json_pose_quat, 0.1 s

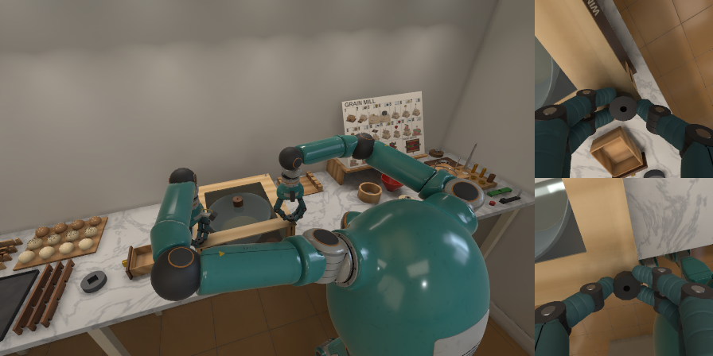R 296 182 1077, 0 0 -100, -27 -96 0, 17, tips 0 -17 145, 12 16 146, -12 19 146. L 330 498 1067, -1 0 -100, -77 64 1, 19, tips 0 20 145, 12 -15 146, -12 -16 146. Base. Camera -294 490 1687, 77 -30 -56, -38 -92 -4
{"right": {"position": [0.296, 0.182, 1.077], "rotation": [0.002, 0.990, -0.139, 0.001], "gripper": 0.017, "thumb": [0.000, -0.017, 0.145], "index": [0.012, 0.016, 0.146], "middle": [-0.012, 0.019, 0.146]}, "left": {"position": [0.330, 0.498, 1.067], "rotation": [0.004, 0.422, -0.906, -0.003], "gripper": 0.019, "thumb": [0.000, 0.020, 0.145], "index": [0.012, -0.015, 0.146], "middle": [-0.012, -0.016, 0.146]}, "base": [0.000, 0.000, 0.000]}

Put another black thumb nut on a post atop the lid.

{"right": {"position": [0.297, 0.182, 1.074], "gripper": 0.002, "thumb": [0.000, -0.005, 0.140], "index": [0.012, 0.007, 0.143], "middle": [-0.012, 0.008, 0.143]}, "left": {"gripper": 0.004, "thumb": [0.000, 0.008, 0.141], "index": [0.012, -0.007, 0.143], "middle": [-0.012, -0.007, 0.143]}}
